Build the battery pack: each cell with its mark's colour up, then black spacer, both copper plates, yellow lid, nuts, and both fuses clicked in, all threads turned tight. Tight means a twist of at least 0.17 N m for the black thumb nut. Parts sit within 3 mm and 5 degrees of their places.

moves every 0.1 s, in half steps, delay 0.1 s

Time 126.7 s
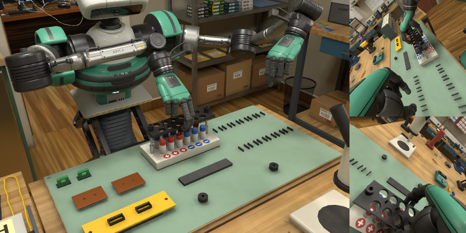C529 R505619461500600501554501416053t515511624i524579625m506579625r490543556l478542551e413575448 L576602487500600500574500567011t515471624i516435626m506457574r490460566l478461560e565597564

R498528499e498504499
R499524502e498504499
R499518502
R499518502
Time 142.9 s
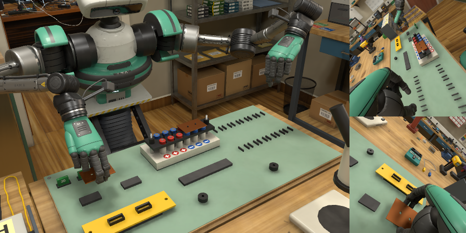C529 R458622417501600500553499415045t515515624i524575625m506576625r491541558l479540553e362584455 L576602487500600500574500567011t515471624i516435626m506457574r490460566l478461560e565597565

R569454568i499492499r499501499l500501499
R573478574
R576490576
R578496577r500501499l500501499e582480478
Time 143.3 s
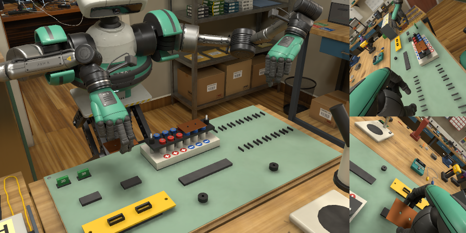C529 R473614432501600500553500415045t515515624i523575625m506576625r490542557l478541552e376579449 L575602487500600500574500567011t515471624i516435626m506457574r490460566l478461560e565597565

R578498577502500501500e587478483
R574506575e589482488
R573514574e588484495
R560530563
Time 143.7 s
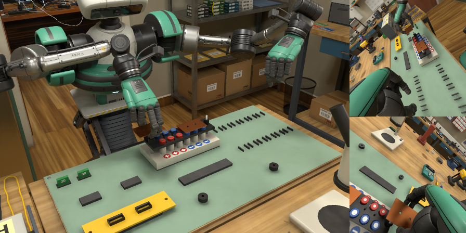C529 R489615448500600501553501415045t515515624i523575625m506576625r490542556l478542551e395575447 L576602487500600500574500567011t515471624i516435626m506457574r490460566l478461560e565597565

R543542544
R523540525
hold
R501502503
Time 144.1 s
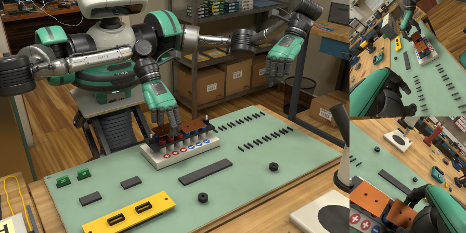C529 R497622456500600501553501415045t515515624i523575625m506576625r490542556l478542551e403577446 L576602487500600500574500567011t515471624i516435626m506457574r490460566l478461560e565597565

hold
hold
R500502500
R501506498497498501500
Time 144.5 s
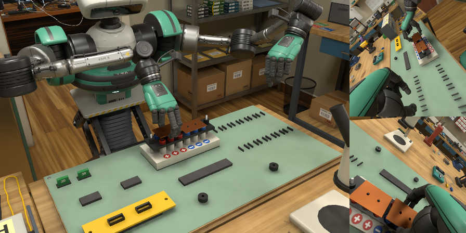C529 R497622457501600501553501415045t515515624i523575625m506576625r490542556l478542551e403577446 L576602487500600500574500567011t515471624i516435626m506457574r490460566l478461560e565597565

R500508500
R499510502
R500510500
R500508500t500516498
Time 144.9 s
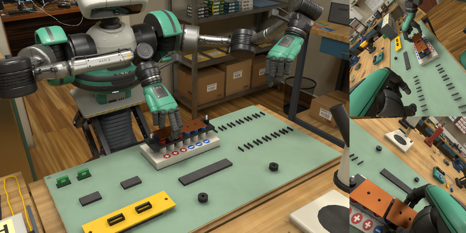C529 R497625456500600500554500416045t515515624i523575625m506576625r490542556l478542551e403578446 L576602487500600500574500567011t515471624i516435626m506457574r490460566l478461560e565597565

R500504500
hold
hold
hold
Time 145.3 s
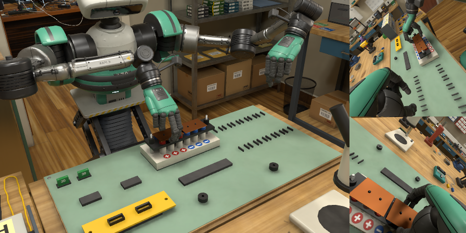C529 R497625456500600500554500416045t514515624i523575625m506576625r490542556l478542551e403578446 L576602487500600500574500567011t515471624i516435626m506457574r490460566l478461560e565597565

Rt500510499i500495500m500495499
Rt500502500i500499500m500499500
Rt500499500i500501500m500501500
Rt500499500i500502500m500502500
Rt500499500i500502500m500502500
Rt500498500i500503500m500502500
Rt500494500i500507500m500507500r500499502l500499501
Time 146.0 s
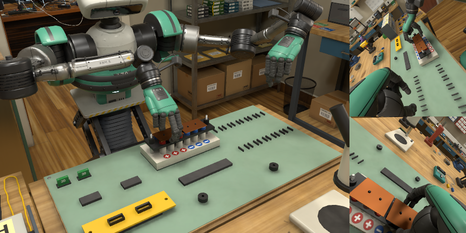C529 R497625456500600500554500416051t514513625i524578625m507578625r490542556l478542551e403578446 L576602487500600500574500567011t515471624i516435626m506457574r490460566l478461560e565597565

Rt501491500i500511500m500511500r500497503l501498504
Rr500499506l500499503
Rr500499504l501498505
Rt500499500r500500503l500500503
